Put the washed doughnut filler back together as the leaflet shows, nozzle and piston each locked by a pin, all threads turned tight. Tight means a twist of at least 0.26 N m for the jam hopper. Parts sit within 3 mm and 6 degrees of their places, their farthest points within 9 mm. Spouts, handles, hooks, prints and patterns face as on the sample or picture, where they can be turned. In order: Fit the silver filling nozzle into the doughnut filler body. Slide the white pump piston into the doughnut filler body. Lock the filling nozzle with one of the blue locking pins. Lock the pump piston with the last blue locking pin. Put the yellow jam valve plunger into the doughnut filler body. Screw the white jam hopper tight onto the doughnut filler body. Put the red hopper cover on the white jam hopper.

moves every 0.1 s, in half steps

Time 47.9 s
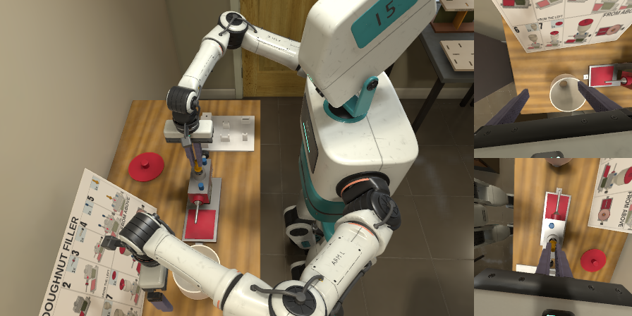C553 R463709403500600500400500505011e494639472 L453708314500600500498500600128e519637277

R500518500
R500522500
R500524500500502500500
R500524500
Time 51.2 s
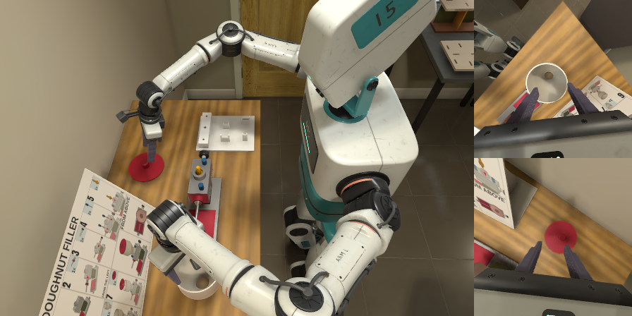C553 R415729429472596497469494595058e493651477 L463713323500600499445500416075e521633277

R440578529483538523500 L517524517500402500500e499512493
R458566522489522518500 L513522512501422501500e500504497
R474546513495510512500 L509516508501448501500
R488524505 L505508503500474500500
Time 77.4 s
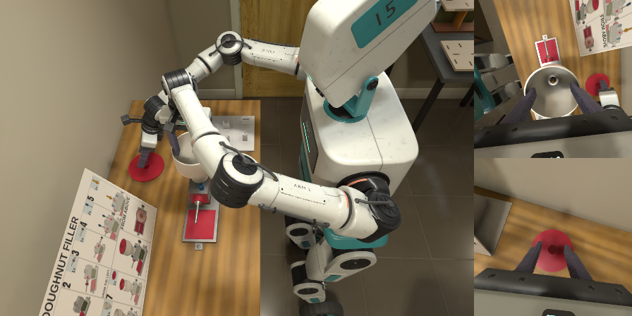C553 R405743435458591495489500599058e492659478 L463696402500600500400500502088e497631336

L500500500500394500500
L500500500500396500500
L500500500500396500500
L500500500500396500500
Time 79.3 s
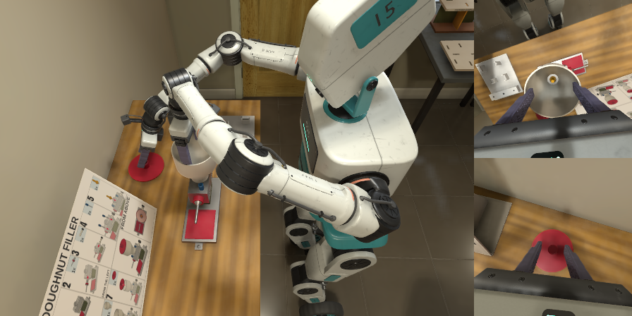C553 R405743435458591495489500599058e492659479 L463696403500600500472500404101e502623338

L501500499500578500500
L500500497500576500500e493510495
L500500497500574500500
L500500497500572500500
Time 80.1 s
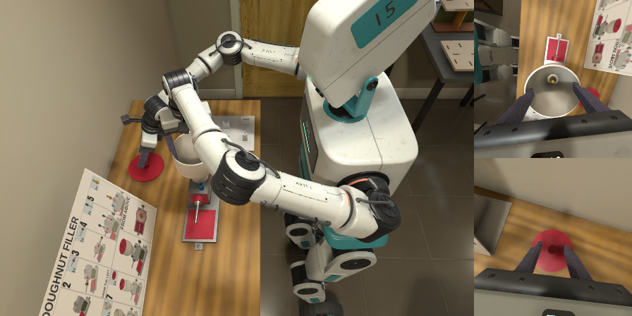C553 R405743435458591495489500599058e492659479 L464696402500600500402500479100e498629336

L500500497500570500500
L500500500499488499500
L500502497
hold
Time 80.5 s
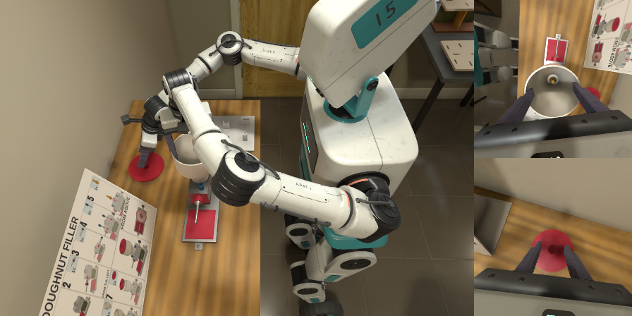C553 R405743435458591495489500599058e492659478 L464696403500600500403500477100e498629336

hold
hold
L500502497500518500500
L500502497500530500500
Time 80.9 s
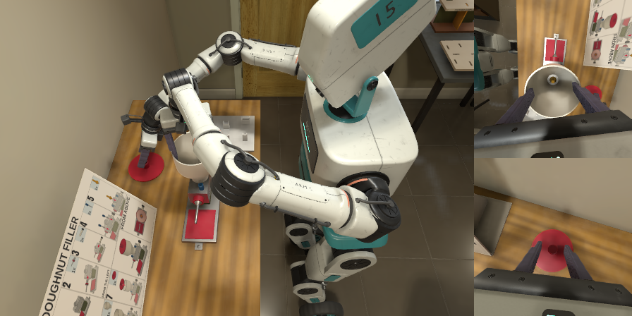C553 R405743435458591495489500599058e492659479 L464696403500600500401500485100e498630335

L500502497500534500500
L500502497500532500500
L500502497500528500500
L501502499500528500500
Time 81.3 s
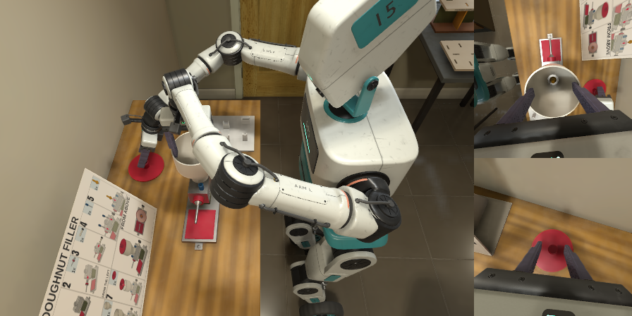C553 R405743435458591495489500599058e492659478 L464696403500600501400500499099e497631335

L500502500499526499500
L500502497
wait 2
L501502499500516500490
L500502500500514500490
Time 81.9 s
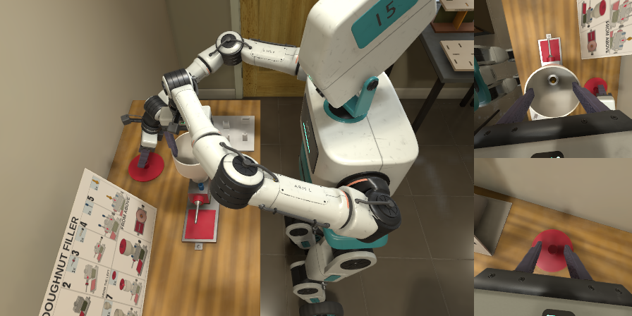C553 R405743435458591495489500599058e492659478 L463696402500600500400500502100e497631335

L500502500500514500490
hold
L500500500500506500495
hold
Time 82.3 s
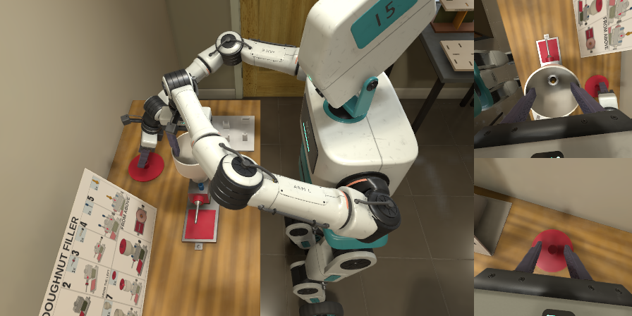C553 R405743435458591495489500599058e492659479 L464696402500600500400500508090e497631335

L500498500500500500500
hold
L500500500
hold
hold
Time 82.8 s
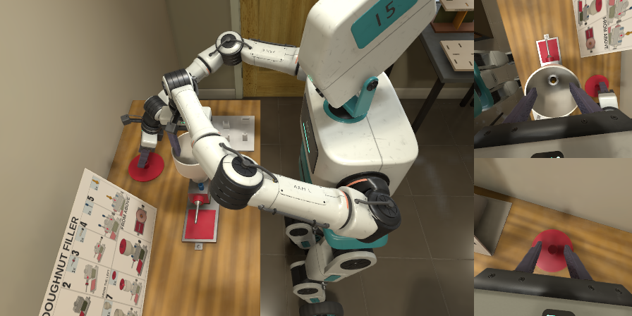C553 R405743435458591495489500599058e492659479 L464696402500600500400500508085e497631335

R501512501 L500478500
R501526504 L500456500
R501532504 L502440496
R501532501 L505438485
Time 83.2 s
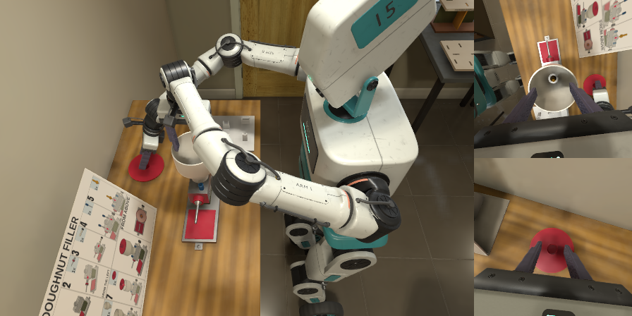C553 R405747435458591495489500599058e492662478 L464690402500600500400500508085e499628336

R500528500 L511454464
R500524500501500501460 L517474441500500500540e513476443
R500516500501500501460 L523490421499500499540
R500508500500500500460 L528496408499500499540
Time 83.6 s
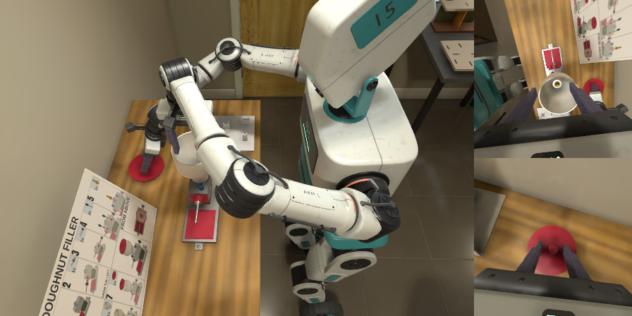C553 R405753435458591496489500599043e492664477 L467681390500600500400500508093e502623324

R500502500500500500460 L531498403500500500535
R500502500500500500490 L530498401
R500502500500500500490 L530498401
R500502500500500500490 L530498401e538506413
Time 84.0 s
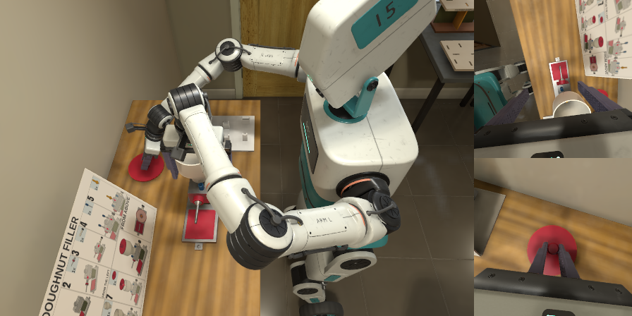C553 R405753435458591496489500599027e492665477 L474681369499600501400499508128e508624302

L530498401e544508418
L528498402e547514421
L528498405e547520426
L526498409e548520436
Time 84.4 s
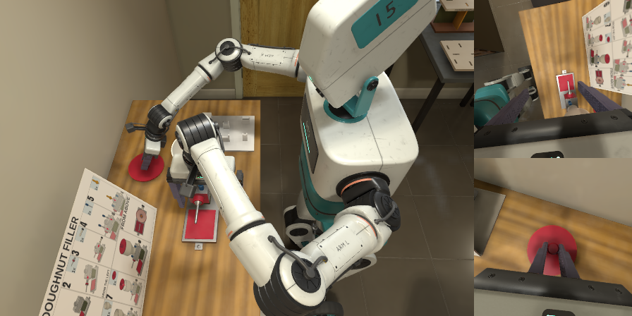C553 R405753435458591496489500599027e492665477 L480680347499600501400499508128e518627283

L521500430
L514500455
L505500479
hold
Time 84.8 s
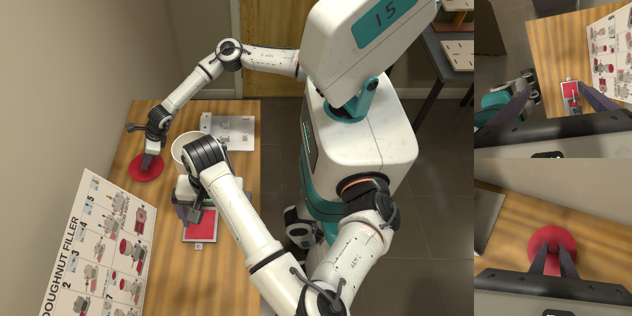C553 R405753435458591496489500599027e492665477 L484680336500600501400499508128e525630275

L499500501499500499500
hold
R500498500
R500478500
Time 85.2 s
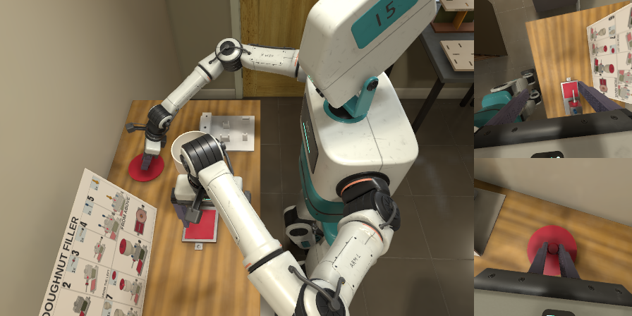C553 R405753435458591496489500599027e492665477 L484680337500600500400500508128e524630276

R500450500
R499418501
R500398500
R499390499
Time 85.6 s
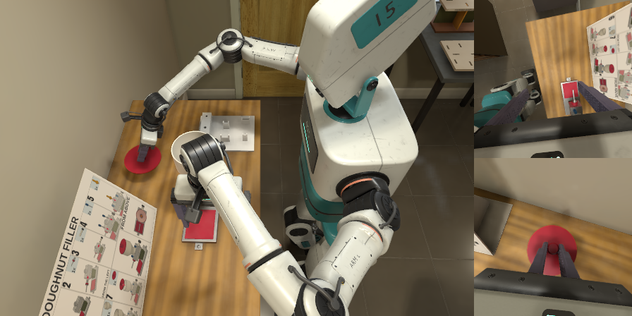C553 R405740435458591496489500599027e493657480 L483680337500600500400500508128e524630276

R501390499
R507392496
R515394492e514444504
R525396486
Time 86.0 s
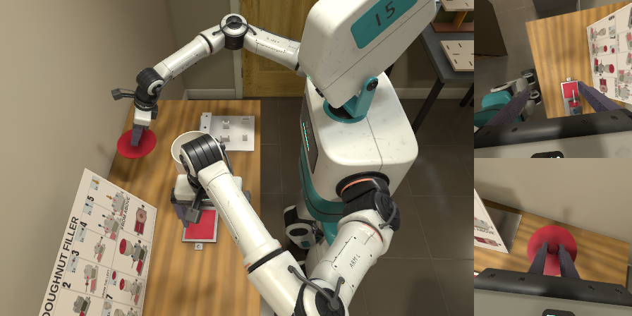C553 R407714434458591496489500599027e496645482 L483680337500600500400500508128e524630276

R534398481
R544406474
R551412470
R560418465
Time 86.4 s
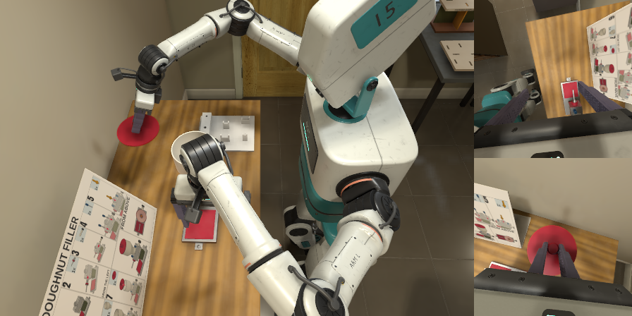C553 R416693429458590496489500599027e500634483 L483680337500600500400500508128e524630276

R567424461
R575438457
R582452451e523458498
R588470448e523460496
